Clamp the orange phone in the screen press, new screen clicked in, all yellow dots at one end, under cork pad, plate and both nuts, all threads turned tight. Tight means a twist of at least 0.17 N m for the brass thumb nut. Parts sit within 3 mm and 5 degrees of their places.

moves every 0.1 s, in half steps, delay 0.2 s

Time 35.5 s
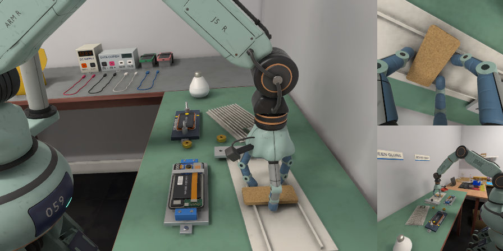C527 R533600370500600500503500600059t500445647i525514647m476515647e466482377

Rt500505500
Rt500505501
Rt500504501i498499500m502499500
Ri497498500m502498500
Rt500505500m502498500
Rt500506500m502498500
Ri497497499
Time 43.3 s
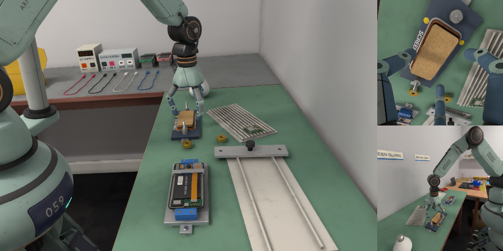C527 R494593459499600499600501496086t500449647i544526647m456526647e447469420

R505450493500492500500t500512500i490494500m510494500
R521442469500474500500t500512500i490494500m510494500
R539450444500454500500t500512500i490494500m510494500
R552464428500442500500t500512500i489494500m511494500
R556478424500438500500t500501500i496498500m504498500
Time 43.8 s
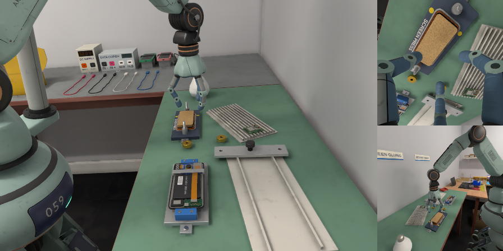C527 R498581453499600500599501515063t500462647i535520647m465520647e444464413

R558486423500434500500t500508498i490494497m510494497
R558492420499430498500t500504500i496497500m504498500
R556498421499430498500t500509498i490494497m510494497
R556502421499432498500t500517494i480489491m520489491
R558506423499432498500t500503499i495498499m504497499
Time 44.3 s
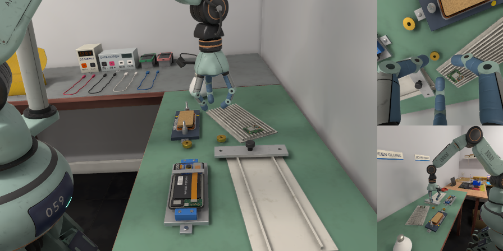C527 R513578432500600500571500570040t500472646i524514646m476514646e449464404

R556510424500434500500t500495502i506504503m494503503
R553516426500440500500
R548522433499448498500
R535530452499460498500m497502501
R522534471499472498500
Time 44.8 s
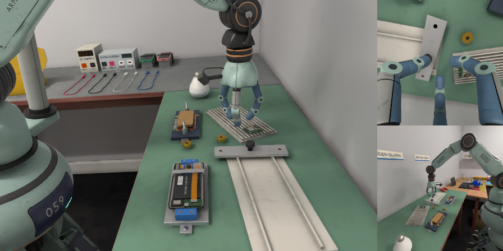C527 R529582410500600500518500598040t500472646i524514646m476514646e457471396

R512522487500486497500
R502506496500496500500
hold
R500500500
R501504502t500504500i497498500m503498500
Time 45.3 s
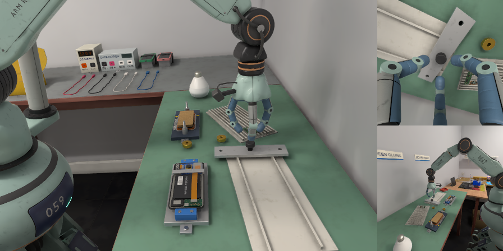C527 R531586407500600500509500600041t500472646i525514646m475514646e460474395

R503524503t500506498i492495497m508495497
R502542506500500497500t500503500i497498500m503498500
R503546503t500508497i490494496m511494496
R501534502t500498501i502501501m498501501
R500520500t500498501
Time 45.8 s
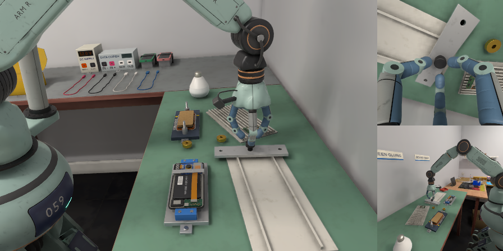C527 R531593408501600500509500600029t500477645i519511645m481511645e463477395

Ri505503502m495503502
hold
hold
Rt500504500i497498500m503498500
hold
Rt500504500m504498500
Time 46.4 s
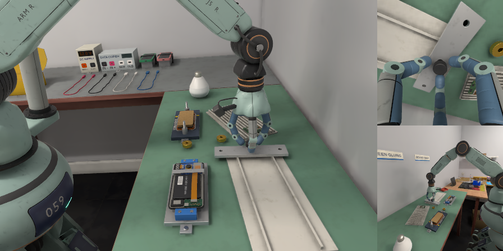C527 R531596408501600500509500600033t500475646i521512646m479512646e464479395

Rt500504500i497498500m504498500
Rt500504500i497498500
Rt500504500i497498500m504498500
Rt500499500i496498500m504498500
Rt500501500i500500501m500501500
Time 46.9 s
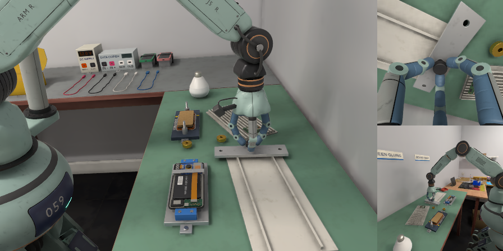C527 R531596408501600500509500600021t500482647i517510646m484509647e464479395

Rt500510496i488493494m511493494
Rt500521490i477487485m523487485
Rt500527484i469482476m530482476
Rt500525485
Rm529483477
hold
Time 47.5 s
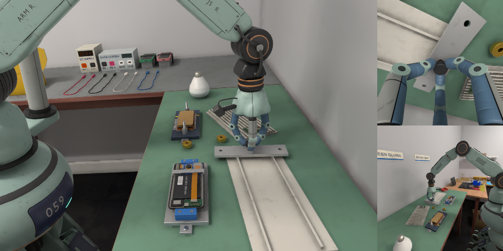C527 R531596408501600500509500600017t500484646i515509646m486508645e464479395

Rm529483478
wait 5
R500488500
R500468500
R494446505500506500500
R486426514500516500500
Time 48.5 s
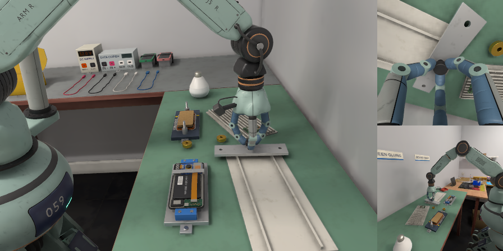C527 R531593408501600500509500600017t500484646i515509646m486508645e463477395

R471428534500532500500
R452446558500548503500
R440466574500558503500
R437478577500564500500
R437484577500568500500
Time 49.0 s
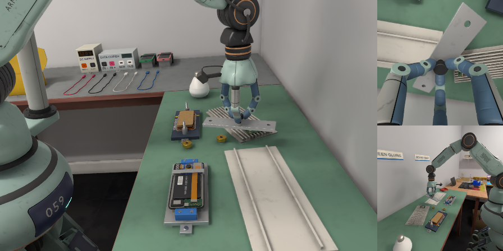C527 R522578420500600499542500591017t500484646i515509646m486508645e452467399

R435490575501570502500
R437496577500568503500
R438498576500568503500
R438502576501568502500
R437506577500566500500
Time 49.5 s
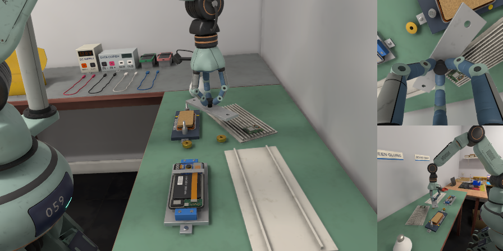C527 R505575441500600498588501548017t500484646i515509646m486508645e444461407

R440512571500558500500
R446518564501548502500
R462524545501534502500
R479532525501522502500
R492526512501512502500
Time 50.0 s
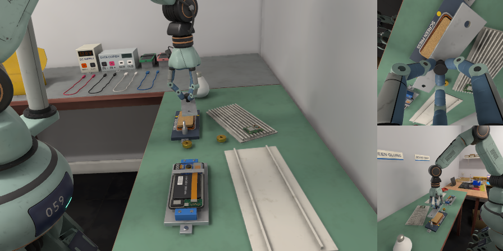C527 R490580459499600498600501501017t500484646i515509646m486508645e440462415

R497512503
hold
hold
hold
R502502499502498499500i471481476m529484478
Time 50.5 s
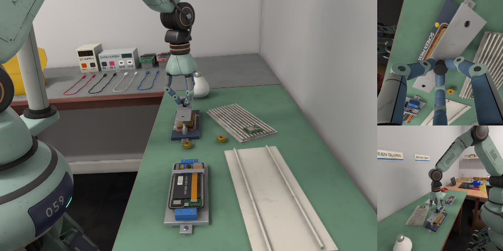C527 R489583460499600499600501495017t500484646i515509646m486508645e441463417

R500504497502496499500
R500506497502496499500
R499508498
R500514500
R500520500
